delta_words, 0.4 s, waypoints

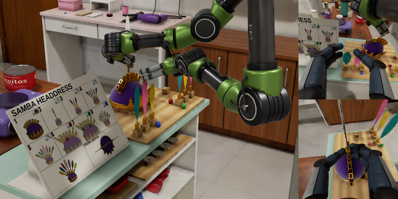R -91 604 1847, 44 59 68, 84 -1 -54, 9, tips 0 -13 145, 12 12 146, -12 12 147. L -7 540 1540, -79 41 46, 50 0 86, 24, tips 0 21 146, 12 -20 147, -12 -20 147. Base. Camera 816, 0 39 92, 100 0 0

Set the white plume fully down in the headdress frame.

R down 6 cw 3 close 9t500504499i500497499m500496498 L left 1 close 1t500501500i500500500m500500500 B500500500
